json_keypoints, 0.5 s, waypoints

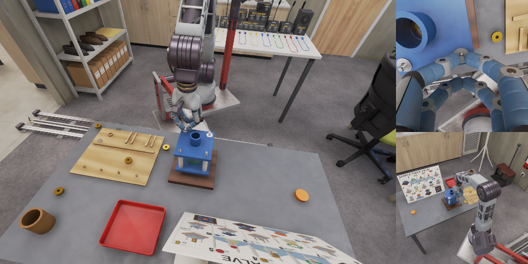R 645 -223 976, 0 0 -100, -71 -71 0, 4, tips 18 -9 147, 18 11 147, -18 7 146, -18 -5 146. Base. Camera 1062 -397 1422, -60 31 -73, 43 90 4
{"arm": {"points": [645.4, -223.2, 1096.0, 653.8, -214.3, 976.1, 636.6, -231.4, 976.0], "thumb": [18.3, -9.2, 146.7], "index": [18.4, 11.0, 146.8], "middle": [-18.4, 6.5, 145.6], "ring": [-18.4, -4.7, 145.6]}, "base": [0.0, 0.0, 0.000]}

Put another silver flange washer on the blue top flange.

{"arm": {"points": [645.4, -223.1, 1089.2, 652.3, -215.7, 969.2, 638.1, -229.8, 969.2], "thumb": [18.3, -2.2, 143.7], "index": [18.4, -0.9, 141.8], "middle": [-18.4, -2.5, 141.6], "ring": [-18.4, 3.3, 141.6]}, "base": [-0.1, -0.1, 0.000]}
